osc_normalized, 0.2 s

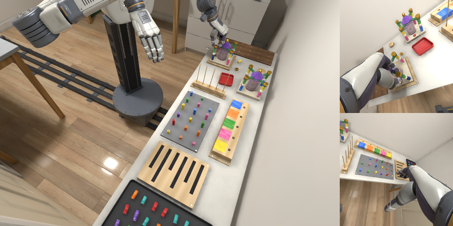R 503 -149 1089, 0 0 -100, 100 0 0, 96, tips 15 -12 123, 21 106 124, 4 106 125, -13 107 122, -28 104 102. L 468 301 917, 0 -1 -100, -85 -52 0, 7, tips 15 -32 124, 15 -62 125, 6 -45 63, -10 -43 56, -22 -42 51. Base. Camera 1014 -471 1517, -44 38 -81, 61 79 4

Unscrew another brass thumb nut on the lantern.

[0.000, 0.000, 0.000, 0.000, 0.000, 0.000, -1.00, 0.000, 0.000, 0.000, 0.000, 0.000, 0.000, 0.000, 0.000, 0.000, 0.000, 0.000, 0.000, 0.000, 0.000, 0.000, -0.003, 0.001, 0.000, -0.004, 0.005, 0.658, 1.00, 0.000, 0.000, 0.000, 0.000, 0.000, 0.000, 0.000, 0.000, 0.000, 0.000, 0.000, 0.000, 0.000, 0.000, 0.000, 0.000, 0.000, 0.000]
